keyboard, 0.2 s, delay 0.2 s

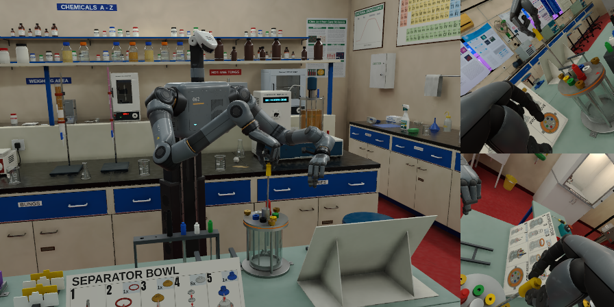R 130 323 1385, 0 100 0, 96 0 -26, 3, tips 17 33 123, 25 59 125, 6 45 63, -14 43 56. L 334 449 1590, -12 94 -32, 33 35 88, 19, tips 16 -22 123, 26 -71 125, 6 -44 74, -13 -41 66. Base. Camera 730, 0 20 98, 100 2 0

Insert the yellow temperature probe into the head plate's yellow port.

R> d1 f8 w1 x3
